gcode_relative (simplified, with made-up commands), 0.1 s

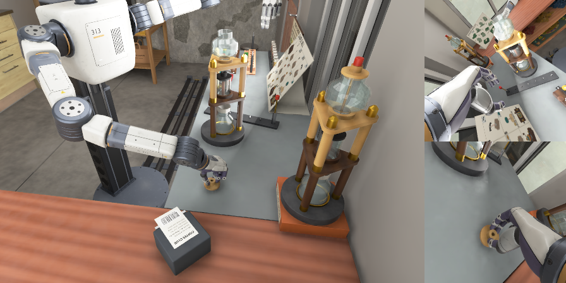R 660 -90 32, 0 0 -100, 34 94 0, 18, tips 15 28 124, 24 62 125, 6 60 125, -10 40 63, -21 39 57. L 550 500 423, 0 0 -100, -34 94 0, 45, tips 15 -17 124, 24 -77 125, 6 -77 125, -10 -40 66, -22 -39 60. Base. Camera 1019 -638 710, -43 66 -61, 84 55 0

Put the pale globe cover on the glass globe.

T1 G91 G1 X0.0 Y-0.1 Z1.9 A0.0 B0.0 C0.0 S3.6
T1 M100 (thumb) 0.0 0.9 0.1
T1 M100 (little) -0.4 0.1 -1.2
T2 G91 G1 X0.0 Y0.0 Z0.0 A0.0 B0.0 C0.0 S45.1
